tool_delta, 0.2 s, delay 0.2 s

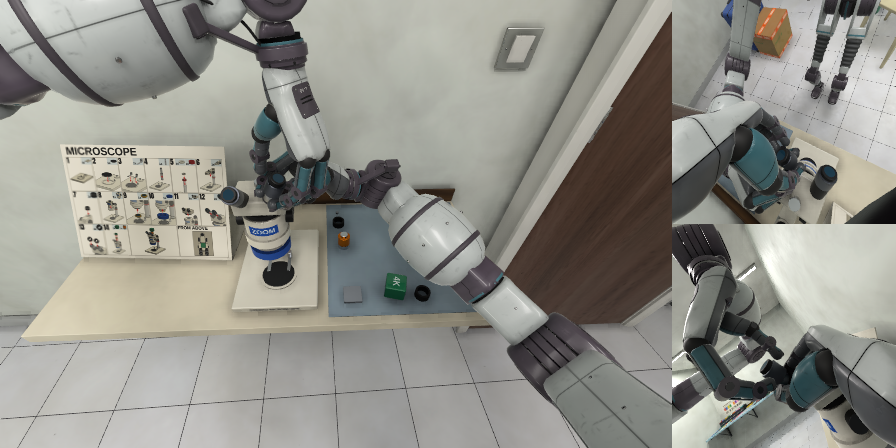R -116 304 398, -59 5 -80, -72 -47 50, 2, tips 23 42 152, 24 73 154, 9 56 79. L -97 265 394, -43 87 22, -73 -48 48, 46, tips 21 -25 154, 33 -92 155, 9 -91 154. Base. Head -3 43. Camera 1352, 0 68 73, 100 0 0

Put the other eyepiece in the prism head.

R499500498500500500498t500512496i501490497m500500500 L500500503500500500492t500494500i500505500m500504500 B500500500
